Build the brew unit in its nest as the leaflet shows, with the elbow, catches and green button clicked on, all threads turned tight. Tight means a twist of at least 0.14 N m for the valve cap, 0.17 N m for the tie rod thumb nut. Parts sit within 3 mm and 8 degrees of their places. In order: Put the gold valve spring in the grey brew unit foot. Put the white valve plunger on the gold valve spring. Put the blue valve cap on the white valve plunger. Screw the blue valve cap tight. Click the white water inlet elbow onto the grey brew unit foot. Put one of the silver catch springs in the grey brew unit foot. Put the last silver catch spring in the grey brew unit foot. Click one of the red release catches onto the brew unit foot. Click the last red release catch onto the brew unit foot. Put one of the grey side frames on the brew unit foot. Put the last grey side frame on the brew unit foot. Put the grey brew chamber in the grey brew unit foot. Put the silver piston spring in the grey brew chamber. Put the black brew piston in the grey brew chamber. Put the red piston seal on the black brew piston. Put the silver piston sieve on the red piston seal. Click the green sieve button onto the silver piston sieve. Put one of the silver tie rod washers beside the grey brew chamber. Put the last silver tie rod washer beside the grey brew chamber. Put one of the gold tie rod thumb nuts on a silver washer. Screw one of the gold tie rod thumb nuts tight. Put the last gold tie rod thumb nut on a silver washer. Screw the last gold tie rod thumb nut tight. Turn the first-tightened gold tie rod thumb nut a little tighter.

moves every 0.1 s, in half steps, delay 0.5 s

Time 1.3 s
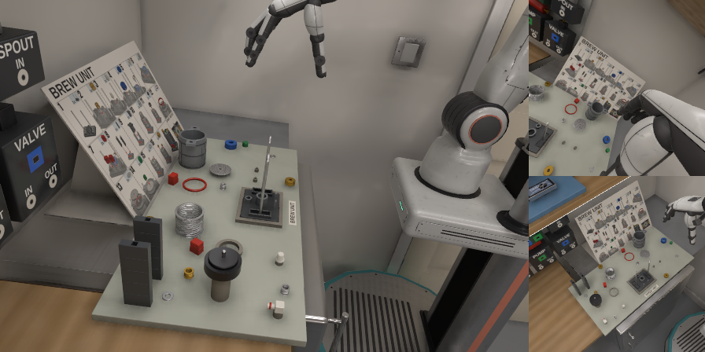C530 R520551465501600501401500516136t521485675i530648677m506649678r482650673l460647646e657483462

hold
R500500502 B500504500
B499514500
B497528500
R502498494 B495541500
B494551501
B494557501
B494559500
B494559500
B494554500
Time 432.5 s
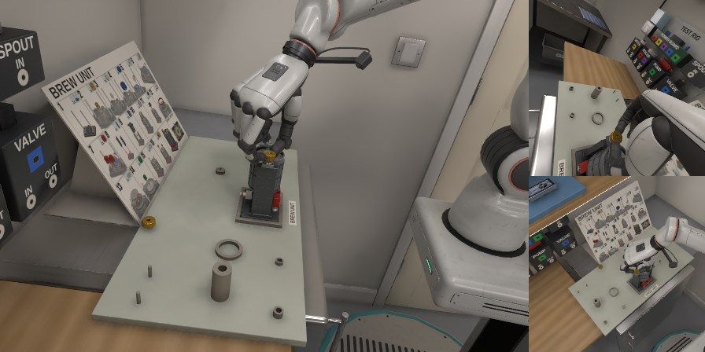C530 R512584407500600500433500426010t524544654i525587656m509563599r486559588l469557579e624482413

Rt493507499i506494499
Rt500508499i500493498
Rt505509499i495492498
Rt506508499i495492498
Rt506504499i496494498
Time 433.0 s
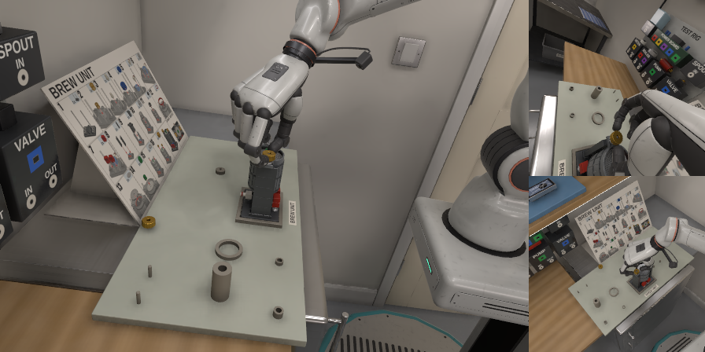C530 R513584407500600500433500426010t511543654i538586656m509563599r486559588l469557579e625482413

Rt506503499i496495497
Rt507503498i495496497
Rt508503498i495496497
Rt509503498i494496497
Rt509504498i494495497
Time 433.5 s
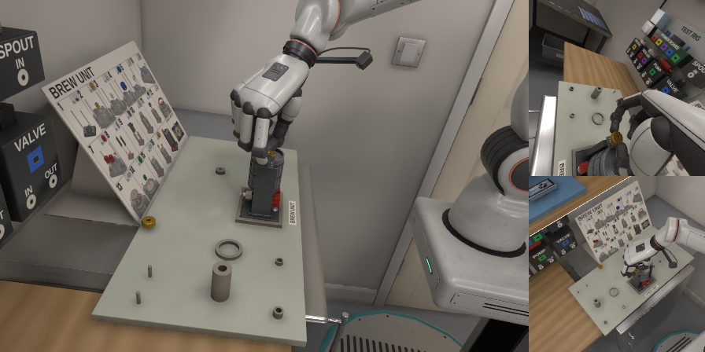C530 R513584407500600500433500426000t511551654i538580656m509563599r486559588l469557579e625482412

Rt509505498i495495497
Rt508505497i496494497
Rt506506497
Rt502497500i498503500
Rt501495500i500505500
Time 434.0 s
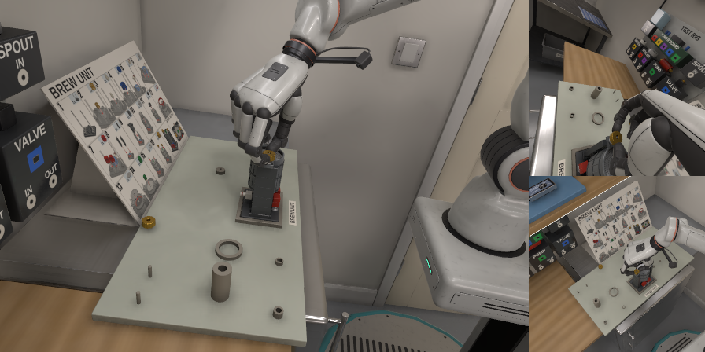C530 R512584407500600500433501426006t519547654i530584656m509563599r486559588l469557579e625482413

Rt499495500i502505500
Rt493498500i506502500
Rt488502500i511498500
Rt486505500i513495500
Rt490506499i509494499
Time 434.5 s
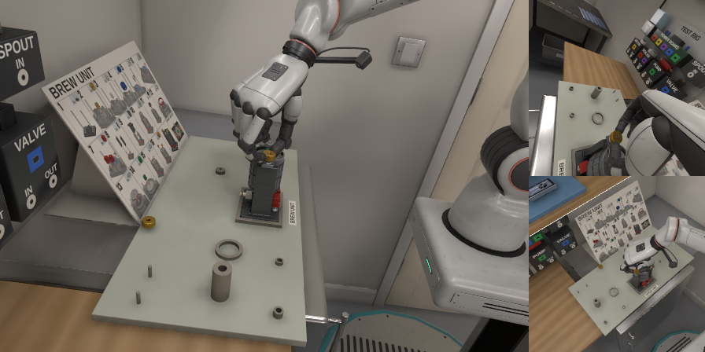C530 R513584407500600500433500426011t524543654i525587656m509563599r486559588l469557579e624482413

Rt497507500i502493499
Rt504508499i497492498
Rt506509498i494491497
Rt506505499i495494498
Rt506504499
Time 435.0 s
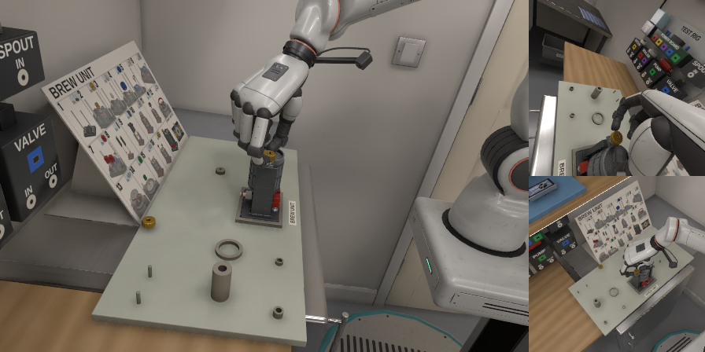C530 R513584407500600500433500426008t509545654i540585656m509563599r486559588l469557579e625482413

Rt507503498i496496497
Rt507503498i495496497
Rt508503498i494496497
Rt509504498i494496497
Rt509504498i495495497
